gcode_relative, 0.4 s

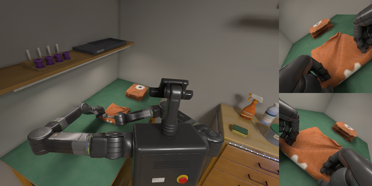R 440 221 20, 23 13 -96, 96 -20 20, 15, tips 15 31 124, 21 59 126, 4 63 126, -12 61 122, -28 63 109. L 496 350 20, 10 -22 -97, -84 51 -20, 15, tips 16 -31 125, 21 -60 126, 4 -62 126, -13 -59 122, -28 -62 109. Base. Camera -349 194 776, 84 -12 -52, -9 -99 8

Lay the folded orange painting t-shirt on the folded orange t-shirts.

T1 G91 G1 X5.2 Y-1.5 Z1.3 A0.0 B0.0 C0.0 S0.0
T1 M100 (thumb) -0.6 5.9 0.5
T1 M100 (index) 0.1 -7.6 0.0
T1 M100 (middle) 0.0 2.9 0.2
T1 M100 (ring) 0.0 -7.1 0.2
T1 M100 (little) -0.1 -5.9 0.0
T2 G91 G1 X4.1 Y-2.4 Z0.6 A0.0 B0.0 C0.0 S0.0
T2 M100 (thumb) -0.8 -6.4 -0.4
T2 M100 (index) 0.2 7.6 -1.4
T2 M100 (middle) 0.0 5.8 -0.5
T2 M100 (ring) -0.1 7.6 -0.8
T2 M100 (little) 0.1 7.6 0.1
